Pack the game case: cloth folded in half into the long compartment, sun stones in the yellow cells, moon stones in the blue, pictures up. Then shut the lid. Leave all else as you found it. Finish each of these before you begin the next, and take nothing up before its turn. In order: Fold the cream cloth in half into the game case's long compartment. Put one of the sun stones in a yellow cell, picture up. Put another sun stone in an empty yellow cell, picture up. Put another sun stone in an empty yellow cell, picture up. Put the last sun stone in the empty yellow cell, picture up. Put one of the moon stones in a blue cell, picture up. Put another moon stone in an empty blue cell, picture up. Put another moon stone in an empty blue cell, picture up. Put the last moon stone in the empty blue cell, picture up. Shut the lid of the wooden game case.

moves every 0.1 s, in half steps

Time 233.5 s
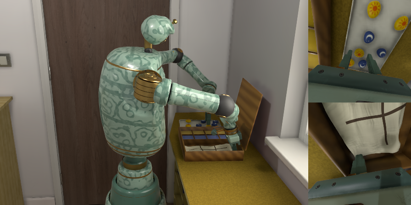C519 R603696615525597501497500600000e568609556 L581690707501600500497500600044e531593740

R498502492
hold
hold
hold
R494476500
R490448500
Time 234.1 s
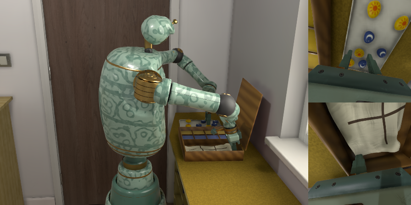C519 R602693615525597501497500600000e568607555 L581690707500600500497500600044e532593740

R488428500
R482426498
R475432481500500502500
R467442461500500506500
R458460435500500510500
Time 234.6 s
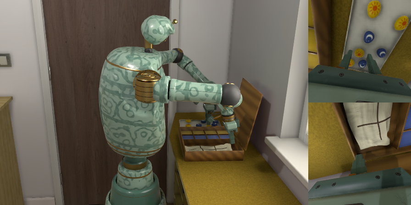C519 R595676609522597501497500600000e570594547 L581690707500600500497500600044e531593740

R448476415500500512511
R445484402500500514500
R445484400498500514515
R445484402498500514500
R445484402498500514513
